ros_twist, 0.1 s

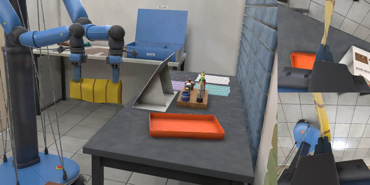R 514 46 207, 0 0 -100, 69 -72 0, 2. L 649 175 206, -1 0 -100, -69 72 0, 2. Base. Camera 1734 -679 568, -70 65 -29, 67 74 4

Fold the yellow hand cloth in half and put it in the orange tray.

right_twist: {linear: {x: 0.000, y: 0.000, z: 0.000}, angular: {x: 0.00, y: 0.00, z: 0.00}}
right_gripper: {position: 0.001}
left_twist: {linear: {x: 0.000, y: 0.000, z: 0.000}, angular: {x: 0.00, y: 0.00, z: 0.00}}
left_gripper: {position: 0.001}
cmd_vel: {linear: {x: 0.134, y: 0.046}, angular: {z: -0.01}}
